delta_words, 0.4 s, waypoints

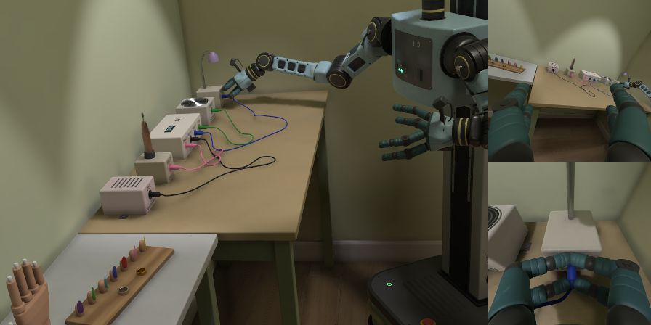R -157 682 2393, -83 53 16, 19 1 98, 0, tips 19 -4 109, 19 6 109, -19 13 107, -19 -7 107. L 281 510 1343, -89 7 46, 42 -32 85, 112, tips 19 66 131, 19 -66 131, -19 -66 131, -19 66 131. Base. Camera 1528, -4 38 93, 99 11 0

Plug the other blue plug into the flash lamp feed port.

R right 2 tipaway 0t500506496i500492495m500493497r500507498 L left 3 away 1 tipaway 0 B501500501
